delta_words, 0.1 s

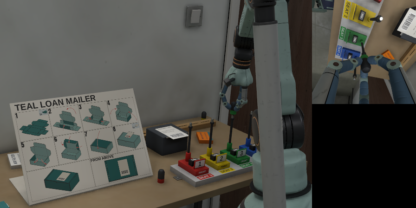R 302 494 1587, -3 99 11, -42 -11 90, 15, tips 0 -13 145, 15 8 145, -14 9 145. Base. Camera 702, 2 30 95, 100 -5 0

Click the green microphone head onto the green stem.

R down 5 tipaway 0 close 14t500519489i474486482m528487481 B500500500
